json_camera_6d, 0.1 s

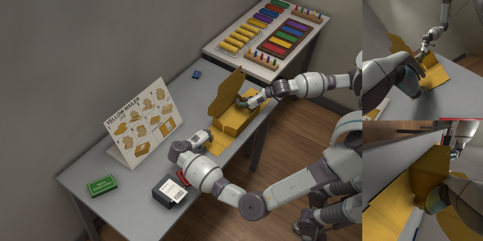R 348 -114 2097, -64 -12 76, -64 64 -43, 0, tips 22 48 152, 31 67 155, 6 63 153. L 136 123 1887, 34 27 90, -55 83 -4, 30, tips 22 -32 154, 30 -82 154, 6 -82 154. Base. Camera 1528, 0 -66 -75
{"right": {"position": [0.348, -0.114, 2.097], "rotation": [0.431, 0.763, 0.482, -0.640, 0.635, -0.433], "gripper": 0.000, "thumb": [0.022, 0.048, 0.152], "index": [0.031, 0.067, 0.155], "middle": [0.006, 0.063, 0.153]}, "left": {"position": [0.136, 0.123, 1.887], "rotation": [0.764, 0.482, -0.429, -0.549, 0.835, -0.041], "gripper": 0.030, "thumb": [0.022, -0.032, 0.154], "index": [0.030, -0.082, 0.154], "middle": [0.006, -0.082, 0.154]}, "base": [0.000, 0.000, 0.000]}

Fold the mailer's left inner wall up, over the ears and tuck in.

{"right": {"position": [0.346, -0.109, 2.107], "rotation": [0.400, 0.755, 0.519, -0.639, 0.636, -0.433], "gripper": 0.000, "thumb": [0.025, 0.076, 0.140], "index": [0.029, 0.047, 0.146], "middle": [0.006, 0.059, 0.150]}, "left": {"position": [0.141, 0.111, 1.886], "rotation": [0.763, 0.482, -0.431, -0.546, 0.837, -0.033], "gripper": 0.029, "thumb": [0.021, -0.033, 0.154], "index": [0.030, -0.082, 0.154], "middle": [0.006, -0.082, 0.154]}, "base": [0.000, 0.000, 0.000]}
